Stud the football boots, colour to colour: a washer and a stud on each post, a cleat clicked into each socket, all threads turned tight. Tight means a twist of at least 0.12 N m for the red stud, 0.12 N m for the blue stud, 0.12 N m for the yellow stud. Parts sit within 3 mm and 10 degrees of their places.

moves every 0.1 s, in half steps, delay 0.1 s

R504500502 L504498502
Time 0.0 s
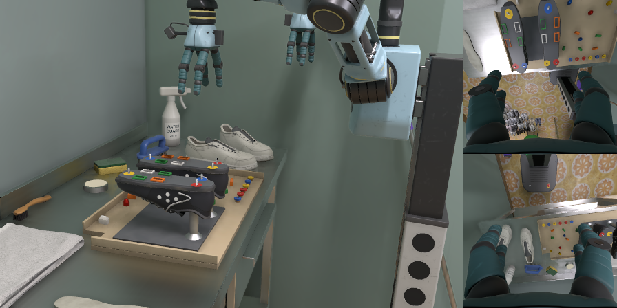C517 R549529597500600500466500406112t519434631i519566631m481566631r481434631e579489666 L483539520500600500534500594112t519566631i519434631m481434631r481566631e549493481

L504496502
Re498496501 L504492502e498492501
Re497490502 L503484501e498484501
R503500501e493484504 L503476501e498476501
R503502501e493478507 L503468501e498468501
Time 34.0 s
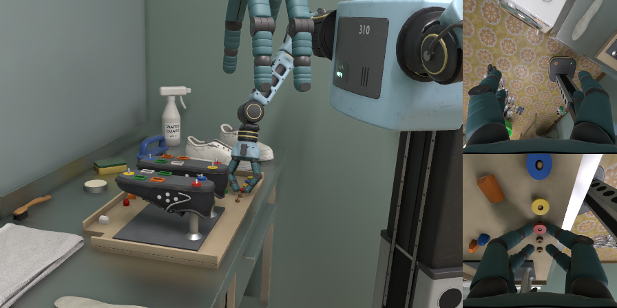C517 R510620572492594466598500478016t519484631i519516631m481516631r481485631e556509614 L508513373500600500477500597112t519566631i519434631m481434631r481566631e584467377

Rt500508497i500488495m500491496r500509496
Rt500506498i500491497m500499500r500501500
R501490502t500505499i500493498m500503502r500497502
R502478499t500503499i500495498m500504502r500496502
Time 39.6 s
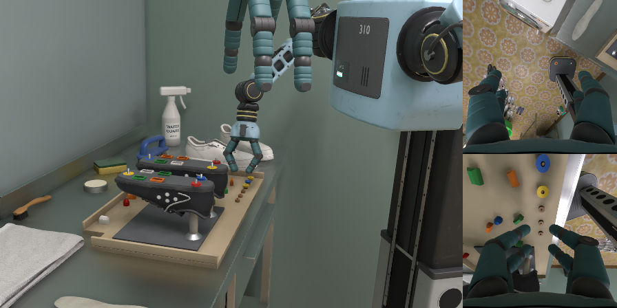C517 R511609575494596473598500479027t519478631i519522631m481522631r481478631e565505614 L508513373500600500477500597112t519566631i519434631m481434631r481566631e584467377

R512542533
R509524520
hold
R502502503502502499500
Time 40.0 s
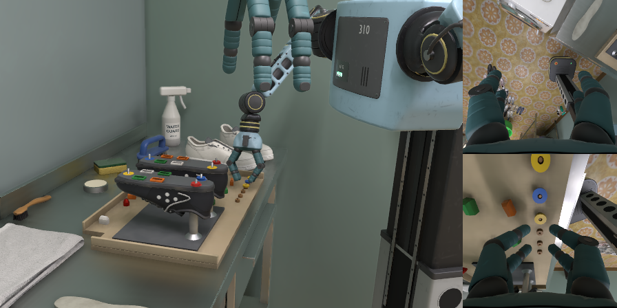C517 R512616580494596474598500479027t519478631i519522631m481522631r481478631e563506614 L508513373500600500477500597112t519566631i519434631m481434631r481566631e584467377

hold
hold
hold
R503506501
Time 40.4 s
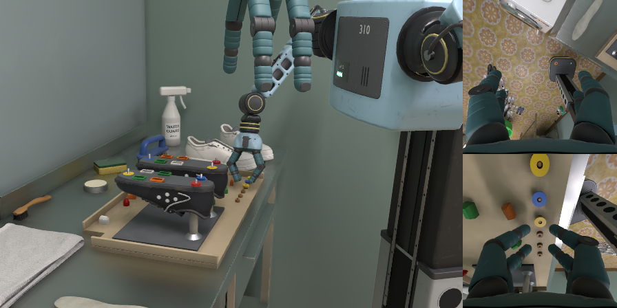C517 R512616581495597475597500478027t519478631i519522631m481522631r481478631e563506614 L508513373500600500477500597112t519566631i519434631m481434631r481566631e584467377

R503514501
R503520501
R503522501
R503518501
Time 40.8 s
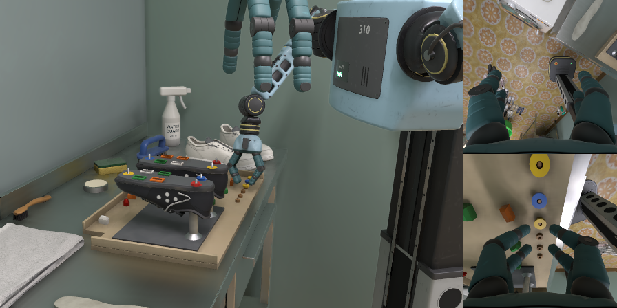C517 R512618581495597475598500478027t519478631i519522631m481522631r481478631e560507614 L508513373500600500477500597112t519566631i519434631m481434631r481566631e584467377

R503514501
R503508501
hold
hold
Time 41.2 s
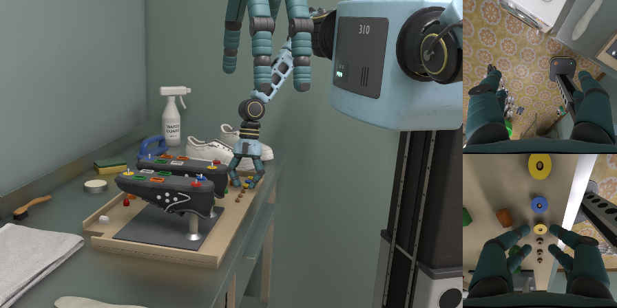C517 R513621581495597475597500478027t519478631i519522631m481522631r481478631e559507614 L508513373500600500477500597112t519566631i519434631m481434631r481566631e584467377

hold
R502500499501498502500t500505500i500496500m500494500r500505500
hold
Rt500505500i500496500r500505500
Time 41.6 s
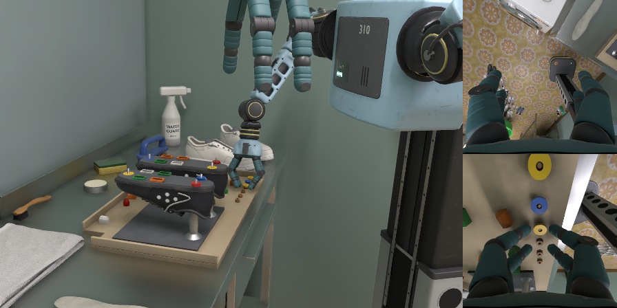C517 R513621581494597475598500478021t519482631i519519631m481518631r481481631e558507614 L508513373500600500477500597112t519566631i519434631m481434631r481566631e584467377

Rt500503499m500496499r500503499
Rt500508497i500488496m500487495r500512496
Rt500509497i500487496m500487495r500513496
hold
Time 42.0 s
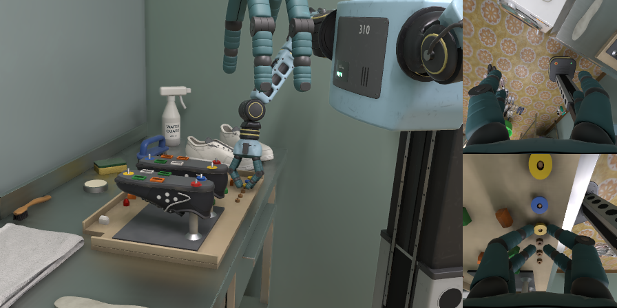C517 R513621581494597475598500479015t519485630i519516630m481508628r481491628e558507614 L508513373500600500477500597112t519566631i519434631m481434631r481566631e584467377

R501498502t500506498i500490497m500497499r500503499
R501490502t500504499i500493498m500501501r500499501
R502478499t500503499i500495498m500503501r500497501
R500462493t500502500i500496499m500504502r500496501
